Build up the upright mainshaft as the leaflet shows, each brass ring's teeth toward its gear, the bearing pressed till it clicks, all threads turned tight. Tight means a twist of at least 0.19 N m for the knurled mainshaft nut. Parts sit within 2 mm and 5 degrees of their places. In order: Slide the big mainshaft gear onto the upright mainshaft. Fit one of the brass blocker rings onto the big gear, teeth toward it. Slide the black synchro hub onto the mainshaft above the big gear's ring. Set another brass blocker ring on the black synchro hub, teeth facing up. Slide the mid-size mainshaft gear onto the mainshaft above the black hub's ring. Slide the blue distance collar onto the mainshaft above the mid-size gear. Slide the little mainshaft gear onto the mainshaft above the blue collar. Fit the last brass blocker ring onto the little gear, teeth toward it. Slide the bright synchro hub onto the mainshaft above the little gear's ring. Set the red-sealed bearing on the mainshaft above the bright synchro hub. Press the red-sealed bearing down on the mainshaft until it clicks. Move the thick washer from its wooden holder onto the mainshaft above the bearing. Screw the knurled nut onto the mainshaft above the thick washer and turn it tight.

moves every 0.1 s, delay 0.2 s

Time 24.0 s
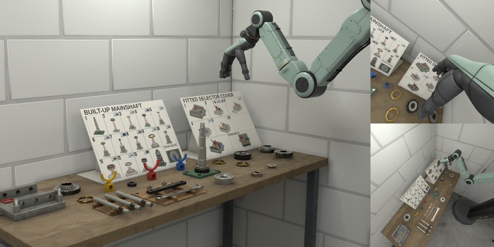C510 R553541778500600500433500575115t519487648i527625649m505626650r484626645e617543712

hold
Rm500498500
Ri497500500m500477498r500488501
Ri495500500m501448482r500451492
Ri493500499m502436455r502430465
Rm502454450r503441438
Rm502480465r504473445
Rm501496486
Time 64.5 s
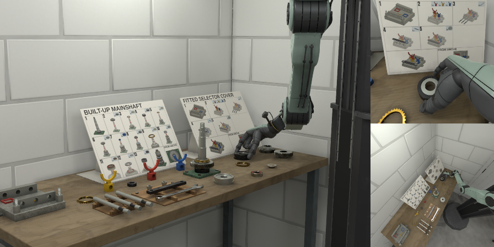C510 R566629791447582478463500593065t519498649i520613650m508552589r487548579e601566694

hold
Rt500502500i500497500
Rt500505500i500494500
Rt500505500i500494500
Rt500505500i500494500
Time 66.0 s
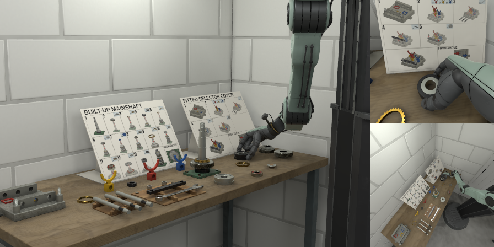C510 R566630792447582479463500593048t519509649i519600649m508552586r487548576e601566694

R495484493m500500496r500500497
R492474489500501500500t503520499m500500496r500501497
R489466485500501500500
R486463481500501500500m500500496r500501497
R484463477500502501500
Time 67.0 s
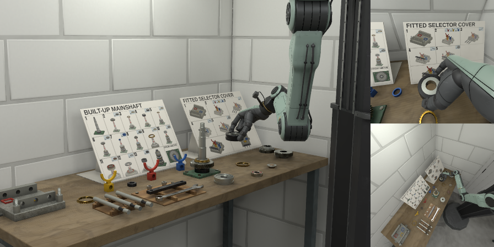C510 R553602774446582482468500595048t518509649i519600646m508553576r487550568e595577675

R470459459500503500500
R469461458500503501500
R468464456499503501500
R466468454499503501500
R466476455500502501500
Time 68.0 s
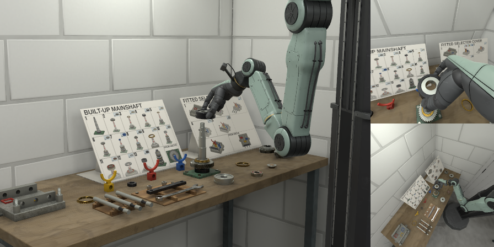C510 R520574729445582488480500598049t519509649i519600646m508554575r486551567e588584646

Rt501520499
hold
R501498500
R500505500
R499515499
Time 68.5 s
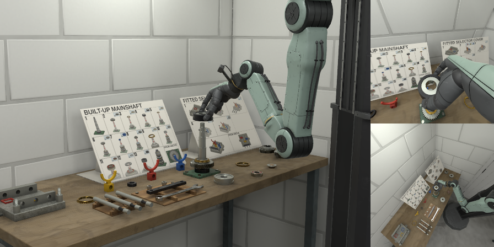C510 R519575728444582489480500598049t518509649i519600646m508554575r486551567e589584645

R499527499
R500537499
R501540499
R501538500
R502531500
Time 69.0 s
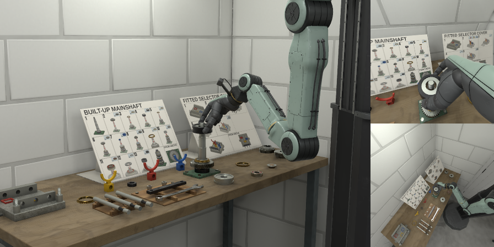C510 R518590728444582488479500598049t518509649i519600646m508554575r486551567e592585638

R502522500500500500500
R501516500t504519499
R501515499
R501517499
R500517500
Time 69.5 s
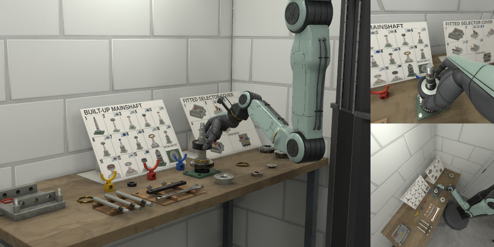C510 R518605728444582488479500598049t519509649i519600646m508554575r486551567e595585631

R501516500
R501515500
R501510500
hold
hold
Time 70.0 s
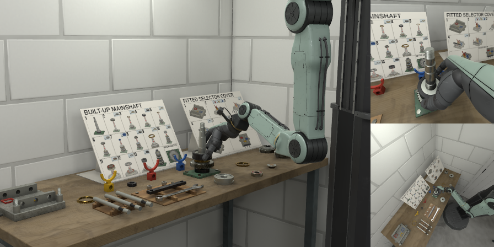C510 R518614728444582488479500598049t519509649i519600646m508554575r486551567e596585629

Rt501518499i502483499
R500500500t500509500i501492500
R500499500t500499500i500499500
R503494500i500500501
R506489501i500500502
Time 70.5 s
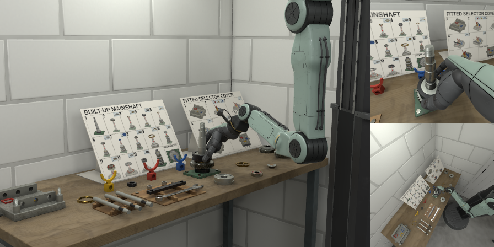C510 R518615728444582488479500598050t519508649i519601646m508554575r486551567e596585629

R513485502t500500501i500500503
R518484503i500501502
R517486503t500496500i500505502m500500501r500499501
R512490503t500493500i501508501m500499506r500498506
R506495501t500493499i501508500m500498509
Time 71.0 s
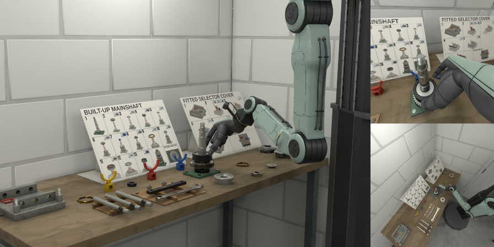C510 R525607729444582488479500598054t519506649i518604650m508554576r486551567e596585629

R502499500t500497500m500498509r501499507
Rm500500507r501499507
Rm500500505
R501500501t500501500i500497500r500500504
R507498506t500504499i500493500m500500502
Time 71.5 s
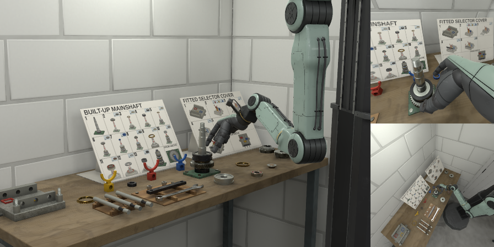C510 R527606729444582488479500598063t519500649i519612650m508552587r487549577e595585629

R516496512500501500500t500508499i500491500r500500501
R527497520t500509500i500490495
R536501527500502500500t500509496i501490489
R543508532500503500500t501510490i501494492
R547514535500503499500t501509487i501496492
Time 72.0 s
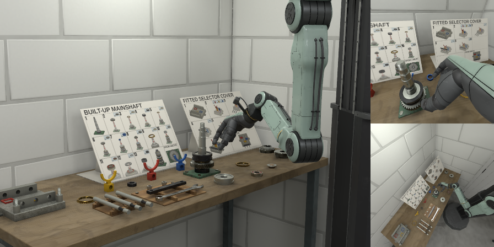C510 R536605736444582489480500598048t519508648i519599647m508552590r487549580e594585632

R548520535500503499500t501505499i500498501m500500499r500500499
R546524533500503499500t500498502i500500498m500501500r499500500
R541525530500503499500t500501496i500500497m500500501r499500500
R535523526501503499500t500505495i500497499m500500499r500500499
R526519519t499500496i500500498m500499500r501500500
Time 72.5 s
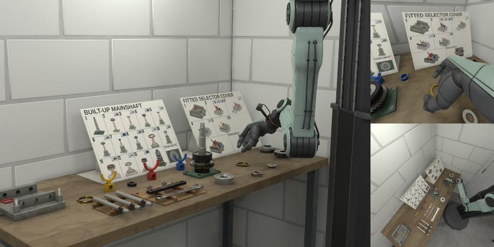C510 R561615755443582491485501599037t521517642i520594639m508553589r486549580e594584645

R517514512t500499498i500500499
R509507505500501499500m500500501
hold
hold
R499500500
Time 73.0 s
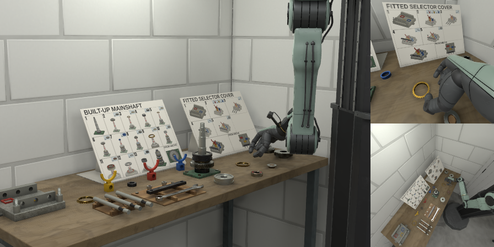C510 R572623762443582493488500599034t521519635i521593636m508552590r487549580e597583653

R498501500t499498503i499502503
R493504499t499498505i499504506
R487508498
R482513497
R480517496t500499502
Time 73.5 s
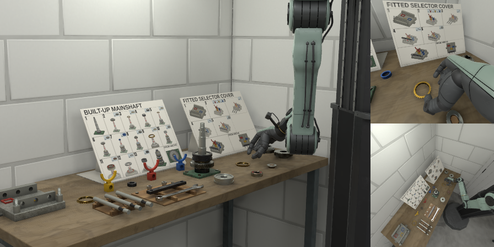C510 R569625762443582493488500599038t520517639i520597641m508552590r487549580e596583652

R485517497t500498501
R493515499
R498509500
hold
hold
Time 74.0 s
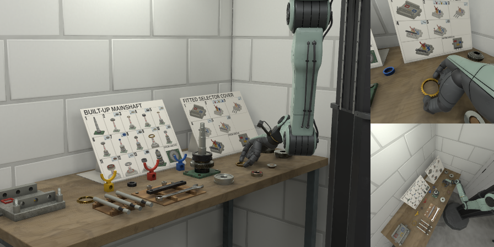C510 R563632761443582493488500599040t521515640i520596642m508552590r487549580e595584650

Rt499504494i500497494
Rt500506492i501495492
Rt500505492i501495492
Rt500503499i500499501
Rt500502503i500497503m500500498r500500498
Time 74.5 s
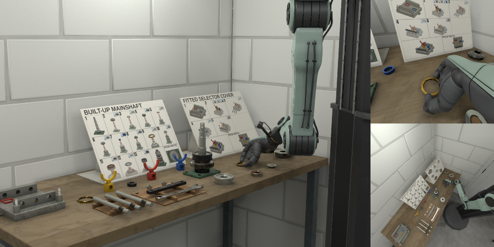C510 R562633761443582493488500599034t521520634i521593635m508552590r487549580e595584650

Rm500500496r500500497
Rt500504499i501495497r500500497
Rm500500497r500501497
Rt500504497m500500498
Rm500500498
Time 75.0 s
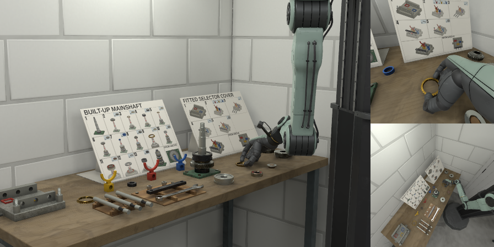C510 R563632761443582493488500599032t522521634i521591635m508552586r487549576e595584650

Rt500505499i501495499m500500498r500500498
R498496499
R495489497t500507499i501494499m500500497r499500498
R491479493
R487468490t501508498i501492498m500501497r500501498
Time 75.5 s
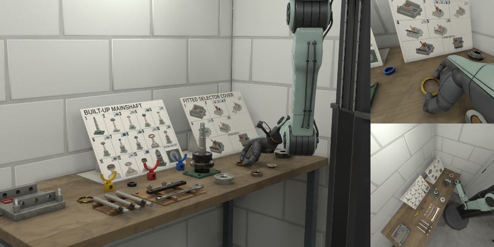C510 R562631761443582493488500599032t521520634i522591634m508552583r487549573e595584650

R483459487
R479452483t501510498i501491498m500501498r500501498
R476448481i501490497m500500498r500501498
R473447480
R471448479t500512497i501488497m500500498r500500498
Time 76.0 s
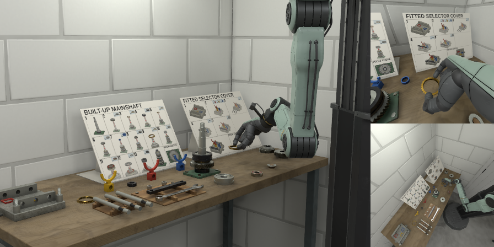C510 R553610754444582494488500599033t521521634i521592634m508554579r486551571e593584644

R470450478
R467454476
R463458473
R461468471t501512497m500500499r500501499
R461482470
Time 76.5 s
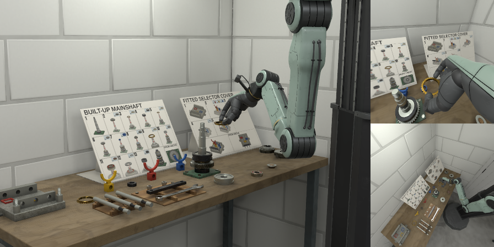C510 R534581739444582494489500599032t521521634i521591635m508554577r486551569e591584644

R467495475
R477504482
R487506490
R495504497
hold
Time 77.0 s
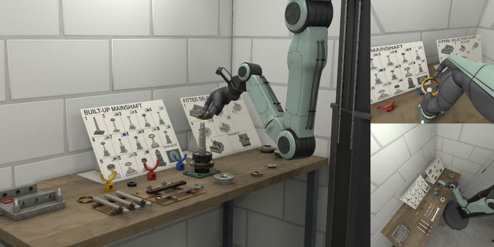C510 R518578728444582493488500599032t521521634i521591635m508554576r486552568e590585641

R501500500
hold
R500505499
R501514499
R501525499
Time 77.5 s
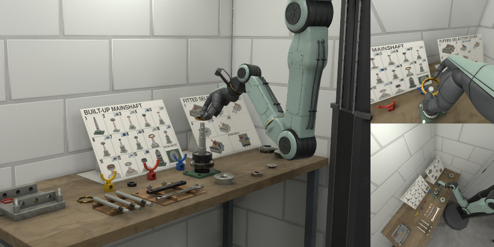C510 R518578728443582493488500599032t521521634i521591635m508554576r486552568e590585641

R501535499
R501541499
R500542500
R500539500
R501534500
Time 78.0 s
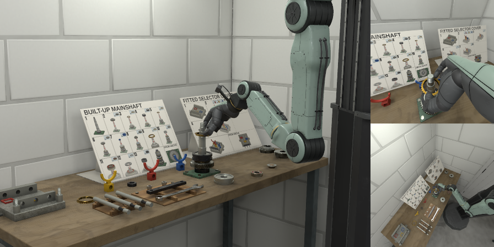C510 R519596727443582493488500599032t521521634i521591635m508554576r486552568e595585633

R501527500
R500520499
R500512500
R500505500
hold
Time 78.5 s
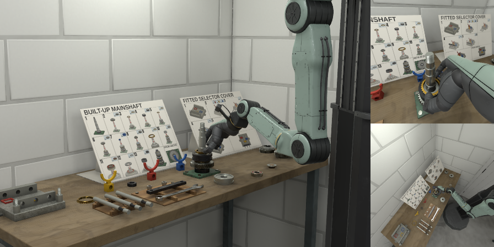C510 R519612727443582493488500599032t522521634i521591635m508554576r486552568e597584627

hold
Rt500506499i501494499
Rt501500500i500499500
Rt500499501i500501501
Rt499499502i499501502
R503498500500501500500t499498503i499502503
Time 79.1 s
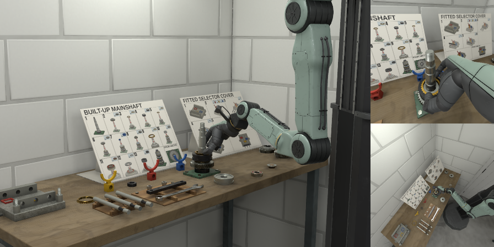C510 R519612727443582493488500599033t522521634i521591635m508554576r486552568e598584627

R506496501t499498504i499502504
R508494501500501500500t499495508i499505508m500500502r500499502
R510492502500502500500t499495510i499506511m500499507r500498506
R519489505500505500500t500491509i500510509m500500507r500497508
R530485508500508500500t501490506i500510505m500500507r500498508
